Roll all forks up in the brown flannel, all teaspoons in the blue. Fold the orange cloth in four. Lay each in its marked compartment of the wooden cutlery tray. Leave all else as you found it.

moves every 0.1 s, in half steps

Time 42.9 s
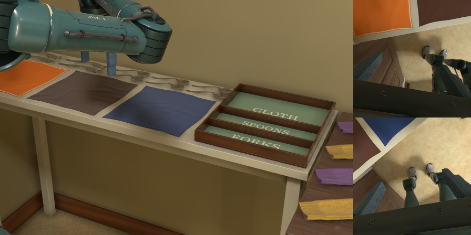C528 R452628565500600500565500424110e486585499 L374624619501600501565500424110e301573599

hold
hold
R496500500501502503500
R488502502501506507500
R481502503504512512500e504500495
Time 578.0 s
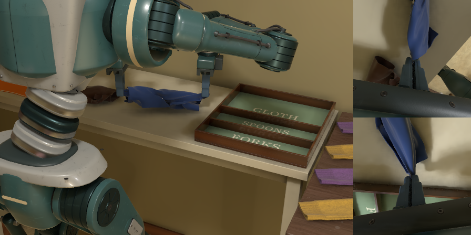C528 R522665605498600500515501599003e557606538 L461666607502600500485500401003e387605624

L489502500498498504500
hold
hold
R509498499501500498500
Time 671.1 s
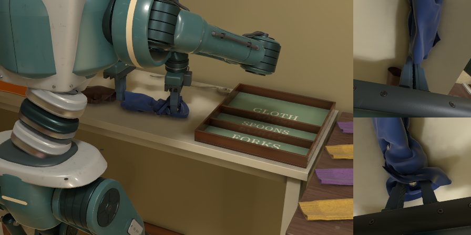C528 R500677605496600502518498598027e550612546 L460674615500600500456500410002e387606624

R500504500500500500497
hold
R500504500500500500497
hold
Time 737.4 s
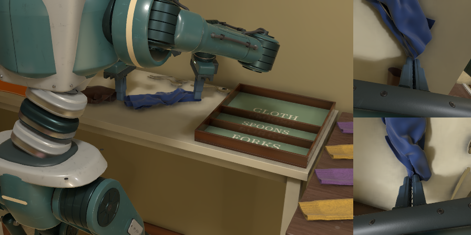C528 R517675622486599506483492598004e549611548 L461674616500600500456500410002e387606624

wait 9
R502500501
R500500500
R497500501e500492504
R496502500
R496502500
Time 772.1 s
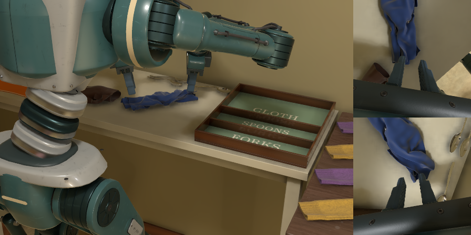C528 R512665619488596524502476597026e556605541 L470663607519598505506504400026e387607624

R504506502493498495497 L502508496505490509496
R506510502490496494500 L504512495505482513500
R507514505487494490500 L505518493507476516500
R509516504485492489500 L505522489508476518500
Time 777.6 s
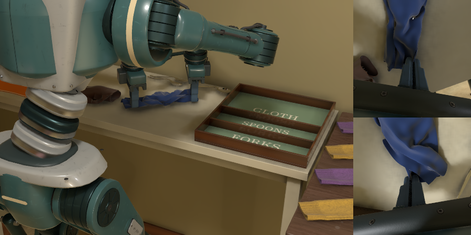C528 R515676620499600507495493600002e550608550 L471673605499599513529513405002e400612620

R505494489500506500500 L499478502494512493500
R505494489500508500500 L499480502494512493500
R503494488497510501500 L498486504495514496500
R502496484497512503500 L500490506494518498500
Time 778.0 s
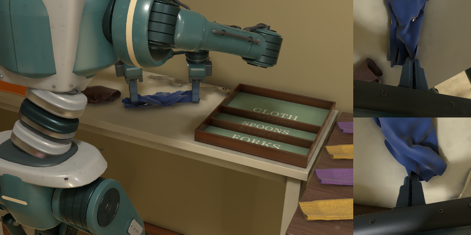C528 R516675617499600506501494600002e551608548 L471669605505599509520508402002e396610622

R502496479498516504500 L500490511494522498500
R501496477498520504500e513494484 L499492517494526500500e490482509
R501496472497522503500 L500494522493530501500
R501496470497524503500 L501494524493534501500
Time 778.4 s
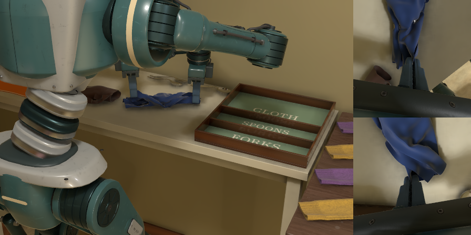C528 R516674612497600505515496599002e554607544 L471667609506600503500503400002e394607623

R500498468496524505500 L503494525496536500500
R496498468498524506500 L503496525496534498500
R495498470498526506500 L505496526496534498500
R494498474497524503500 L505498526498532499500
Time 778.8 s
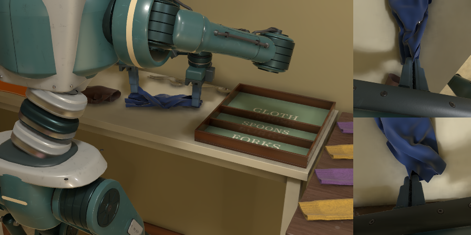C528 R516673605494600504534498594002e557607539 L472666614507600498474500403002e393605624

R491500475497522503500 L504500521498528499500
R490500477498522504500 L505500519499526497500
R488500476498524504500 L505500519501526498500
R486500475499524502500 L506502522501526498500
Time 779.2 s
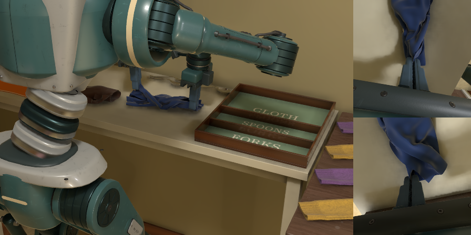C528 R513673600492600503550501587002e558608535 L473666619507600496454499411002e394604624

R487500473499524502500 L506504522502526496500
R487500473498524504500 L507504520502524496500
R486500475498524504500 L507504520502524496500
R488500476499522502500 L507504520502524496500
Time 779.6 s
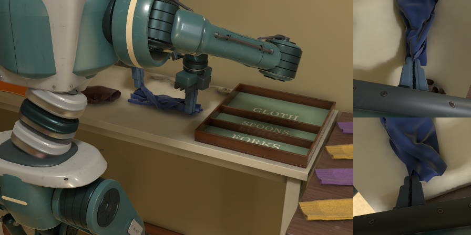C528 R511673594491600504565503576002e559609531 L474667624508600495438501422002e395604624

R489500478499520502500 L505504519503520499500
R491500481499518502500 L504504517503516499500
R493500484499514502500 L505504513501514498500
R494500489499510502500 L503502508501510498500
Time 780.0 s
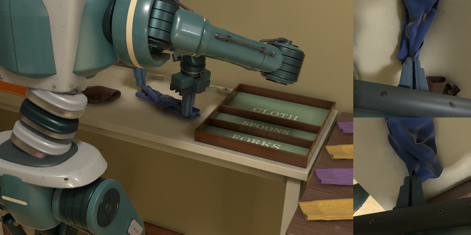C528 R509673590490599505574504567002e560609528 L475668627509599495429503430002e396603624

R497500492500508500500 L502502505501506498500
L501502503500504500500
L499500502
hold
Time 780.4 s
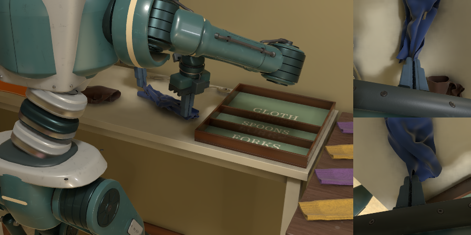C528 R508673589490599505577504564002e560610527 L476668628509599495426503433002e396604624

hold
hold
hold
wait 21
R499500497 L499500502
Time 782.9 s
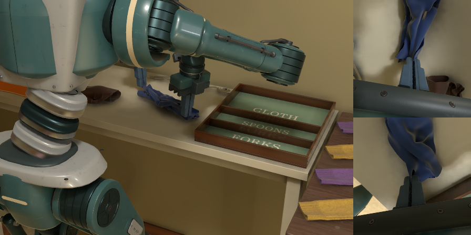C528 R508673589490599505577504564002e560610527 L476668628509599495426503433002e396604624

R500500496 L498500506
R500500494 L496500509
R501502492 L495500511
L496500509
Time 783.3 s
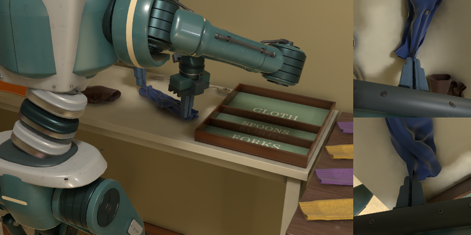C528 R508673588490599506577504564002e560610526 L475668629509599495426503433002e396604624

R502500494 L497500507e499492502
hold
L496498505
hold
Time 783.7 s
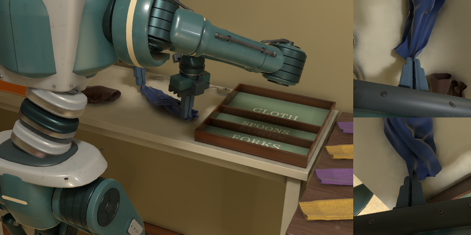C528 R508673587490599506577504564002e560609526 L475668630509599494426503433002e395603624

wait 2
R502502496 L498500506
R500502494 L496500509
R501500492498500499500 L495500511
R502500490 L494500515
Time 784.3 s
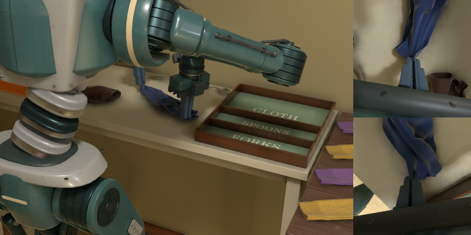C528 R508673587490599506577504564002e560609526 L475668631510599494426503433002e395603625

R502502490 L494500515
R504502491 L494498515
L496498509
hold
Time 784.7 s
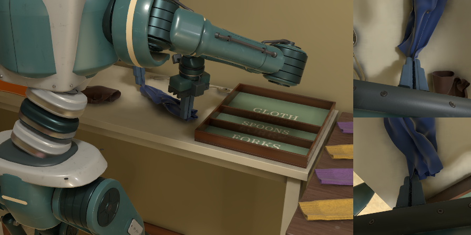C528 R508673586490599506577504564002e561609525 L474668632510599494426503433002e395603625

L495500507
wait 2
R502502494 L494500508
R503502493 L493500512
R503502488 L494500515
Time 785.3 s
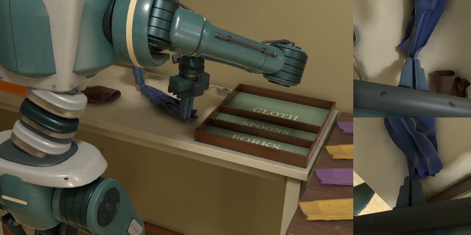C528 R507673586490599506577504564002e561609525 L474668633510599494425503433002e395603625

R503502486 L492498519
L491498518
R505502489 L490500520
L491500518
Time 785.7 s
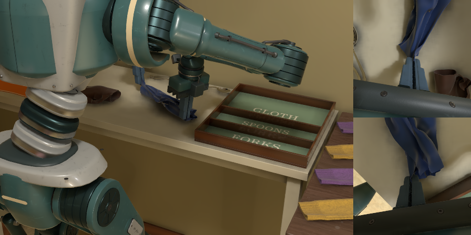C528 R507673585489599507577504564002e561609524 L474668634510599493425503434002e395603625

R507504488
hold
hold
hold
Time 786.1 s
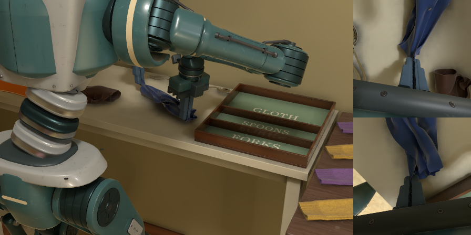C528 R507673585489599507577504564002e561609524 L474668634510599493425503434002e395603625

hold
hold
hold
hold
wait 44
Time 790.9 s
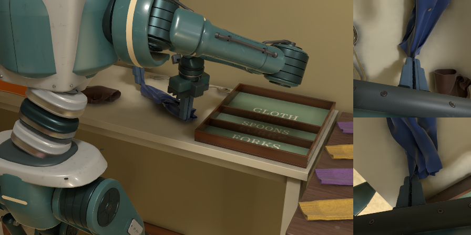C528 R507673585489599507577504564002e561609524 L474668634510599493425503434002e395603625

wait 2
R506504492496504498500
R506504492496508498500
R506502492498514499500
R506502492500520500500
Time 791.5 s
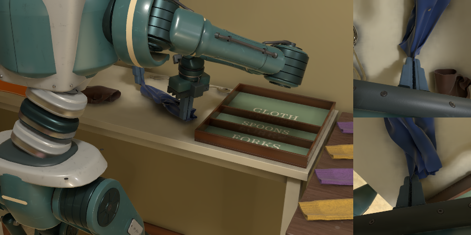C528 R507673585489599508580504560002e561609523 L474668634510599493425503434002e395603625

R506504492501524498500
R505502493501530498500
R505502493503534499500
R505502493502536501500e503498488
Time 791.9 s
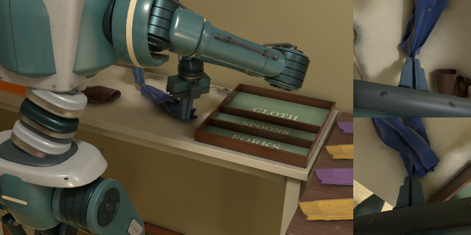C528 R507673585491599513591503542002e561610521 L474668634510599493425503434002e395603625

R505502493502538501500e502500490
R505502493503540499500e502502490
R505504493503540499500
R505504493502538501500
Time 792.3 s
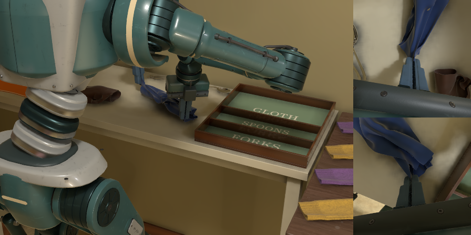C528 R507673585494598519599504514002e561611520 L474668634510599493425503434002e395603625

R505502493502536501500
R505502493503532499500
R505502493501528498500
R505502493500524500500
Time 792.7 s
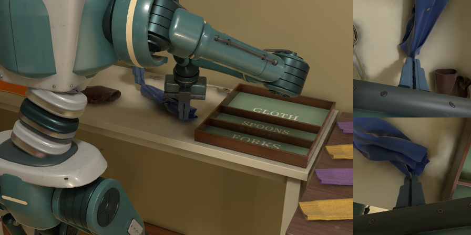C528 R507673585497597523600505494002e560613519 L474668634510599493425503434002e395603625

R506502492500518500500
R507502492499512497500
R507502492497508497500
hold
